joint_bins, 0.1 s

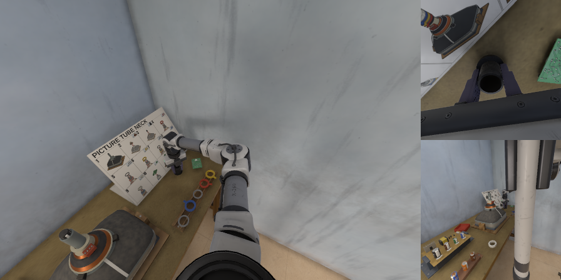R joints 3 82 -104 72 -93 74 24, 746 325 23, 0 0 -100, 72 -69 0, 34. Torso joints 667. Base. Head 13 41. Camera 252 19 727, 73 17 -66, 23 -97 0

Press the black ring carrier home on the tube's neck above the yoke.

129 131 130 131 130 130 129 58 128 128 128 128 128 128
